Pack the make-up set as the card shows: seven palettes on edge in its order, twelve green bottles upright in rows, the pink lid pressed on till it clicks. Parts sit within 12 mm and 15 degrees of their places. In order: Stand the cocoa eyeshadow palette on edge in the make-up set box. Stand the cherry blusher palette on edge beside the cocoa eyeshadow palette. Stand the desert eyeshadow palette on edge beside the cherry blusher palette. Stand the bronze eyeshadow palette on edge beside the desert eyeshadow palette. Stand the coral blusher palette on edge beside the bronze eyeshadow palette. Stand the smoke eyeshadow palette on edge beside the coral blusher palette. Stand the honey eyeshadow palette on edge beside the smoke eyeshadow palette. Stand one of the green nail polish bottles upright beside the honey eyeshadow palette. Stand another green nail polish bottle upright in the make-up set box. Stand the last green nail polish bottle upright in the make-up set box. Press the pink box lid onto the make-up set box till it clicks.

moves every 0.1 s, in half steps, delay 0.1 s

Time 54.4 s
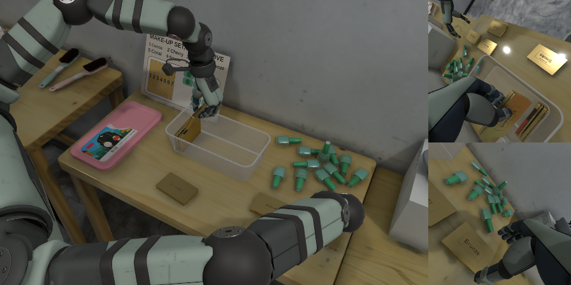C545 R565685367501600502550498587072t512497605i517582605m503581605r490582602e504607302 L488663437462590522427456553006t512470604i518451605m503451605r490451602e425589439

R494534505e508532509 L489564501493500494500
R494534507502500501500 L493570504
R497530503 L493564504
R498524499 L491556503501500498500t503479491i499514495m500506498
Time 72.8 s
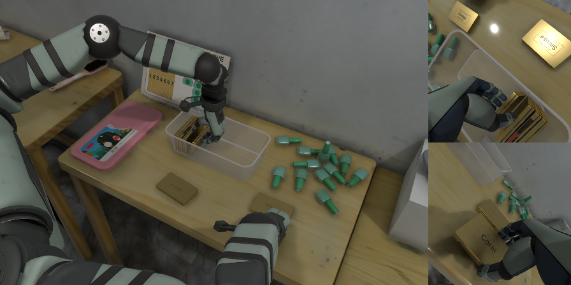C545 R529691363501600502550498587055t513504605i517571605m504572605r489571603e500605283 L488682436443575533435434537023t513479605i518443605m503443605r489443603e440602428

R496460501 L481484509
R495460503t500526497 L488468505
R493462504497502503500 L496448499
R489462507494504505500t501525497 L502438492501502498500
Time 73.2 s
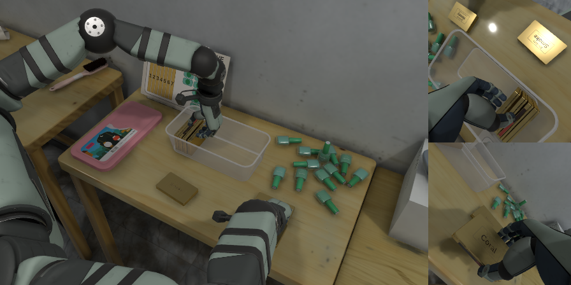C545 R528683363500600502550498587055t512504605i518571605m503572605r489572603e498601282 L485677438442574533436433537023t513479605i518443605m503443605r489443603e438599428

R484466512492506506500 L496440484502514499500
R479472515489506507500 L487452475502526501500
R476478518489506509500 L481468467502532501500
R478484518489506509500 L477478466504536501500
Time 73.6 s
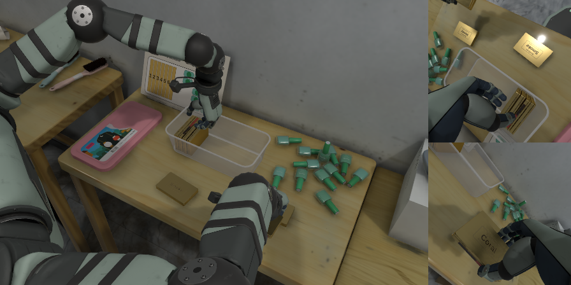C545 R525677366495600495553506584054t512504605i518571605m503572605r489572603e497595286 L485666434447574542441433545023t513479605i518443605m503443605r489443603e436591425

R478488516489508509500t500523497 L475484465504538501500
R476488516489508509500 L477486466502536501500
R476488516489506509500 L476484468502536501500
R476490516489506509500t500522498i500489499m500494499 L474484467502536499500
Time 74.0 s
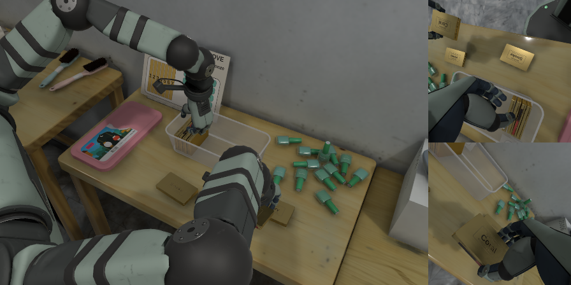C545 R520674369487598487557518580055t512504604i518571605m503572605r489572603e497590294 L481662427461573556456431558023t513479605i518443605m503443605r489443603e431583424

R478490516489506509500t500520498i500490499 L474484467502536501500
R478490516489506509500t500519498m500495499e499496537 L476484468504536501500
R478490516489506509500t500518499i500491499r501497499 L476486468504536501500
R476492516491506510500t500517499 L477486466502538501500
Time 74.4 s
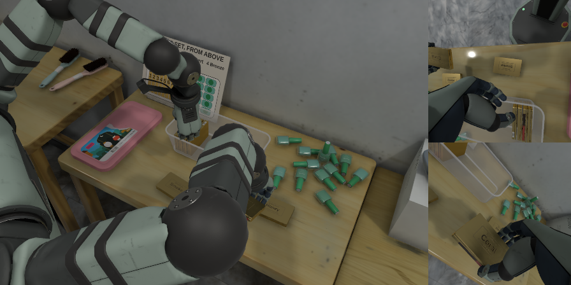C545 R515673372480596480559528576055t512504604i518571605m503572605r489572603e496587302 L477659420478571567473430566023t513479605i518443605m503443605r489443603e427577423

R478490516491508510500i500492500 L474484467502538501500
R476492516489508509500t500517499m500496500 L474484469502536499500
R476492518489506509500 L476486468502536499500
R476492518489506509500r500497500 L478486468504536501500
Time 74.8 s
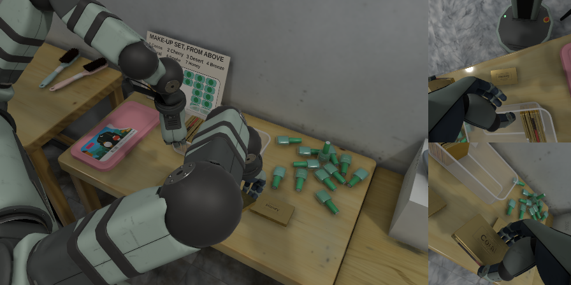C545 R511671375471592474560539570055t512504604i518572605m503572605r490572602e495585310 L473656413498570571492429570023t513479605i518443605m503443605r489443603e422572421

R478490516489506509500t501519499i499490499m500494499 L483488468504536501500e490488493
R479490515489506509500 L485488466502536501500
R479492515489506509500 L489490467502536501500
R476492516489506509500 L491492466504538501500
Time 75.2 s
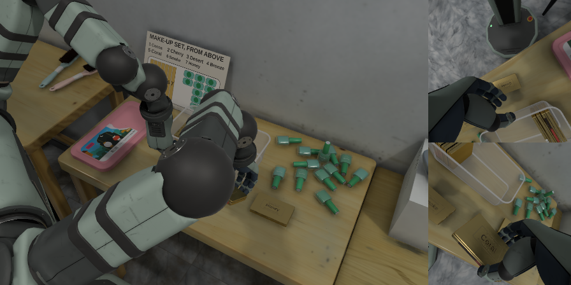C545 R506669379464587467560549563055t513504604i517571605m503572605r490572602e493584318 L470653406517568571512427568023t513479605i518443605m503443605r489443603e419569419

R476492516489508509500 L498496464504538501500
R477492514491508510500 L505498462502536501500
R479492515491506510500 L512502462502536501500
R478492516489506509500 L516504461502536499500
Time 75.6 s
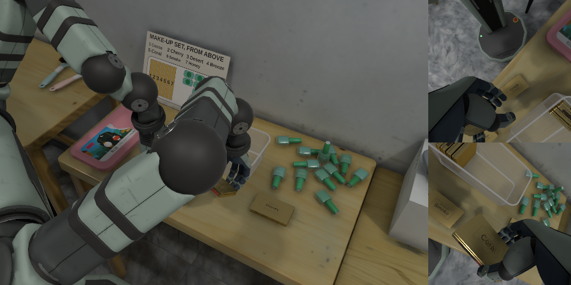C545 R501668382455581463559558556055t513504604i517571605m503572605r490572602e491584325 L471652398536567565531426560023t513479605i518443605m503443605r489443603e418566414

R476492516489506509500 L518504462502536499500
R476490516489506509500 L520506460502536501500
R477490514489506509500 L523506459504538501500e520508477
R479492513491506510500 L522506463504534499500
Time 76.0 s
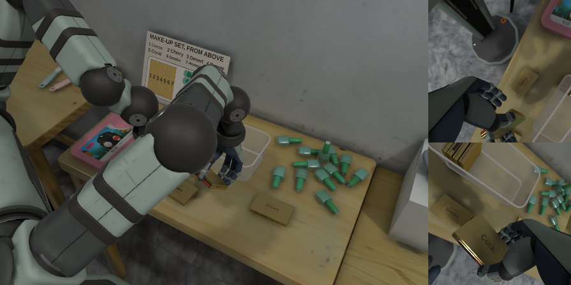C545 R496666385448575458557567548055t513504604i517572605m503572605r490572602e488584333 L477654389553566553546425548023t513479605i518443605m503443605r489443603e420566408

R487496509494504507500t499519499i500490500 L513504479502520499500
L502502492500508500500
hold
Rt499521498i500489499
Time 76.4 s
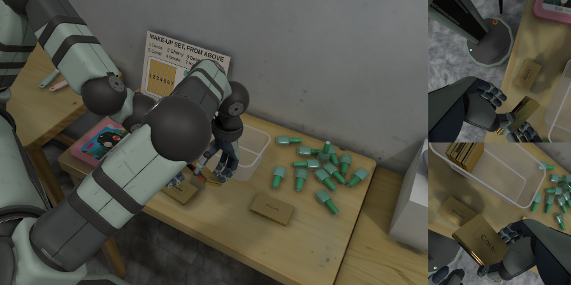C545 R494665387444571457556571544055t513504604i517572605m503572605r490572602e486584337 L479655385559565547552424540023t513479605i518443605m503443605r489443603e422567405

Rt500524497i500487499m501493499r500496500 L499500502
L509508511494498498500
L517518520490498497500
Rt500522498i500488499m500494499 L517522520
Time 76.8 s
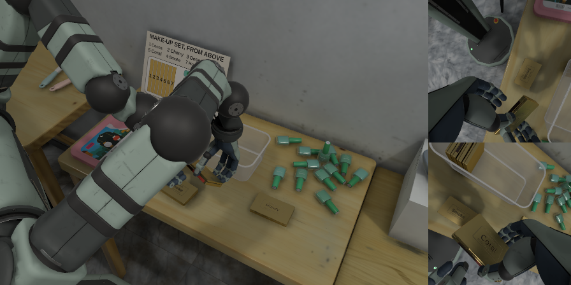C545 R494665386444571457556570544054t512504604i517571605m504572605r490572602e487584337 L481656386559566546551425543023t513479605i518443605m503443605r489443603e423568407

R498498501t500521498i500489499 L514520515498500499500
Rt500520498r500497500 L512516510
Ri500490499 L510514507
Rt500519499m500495500 L505508504
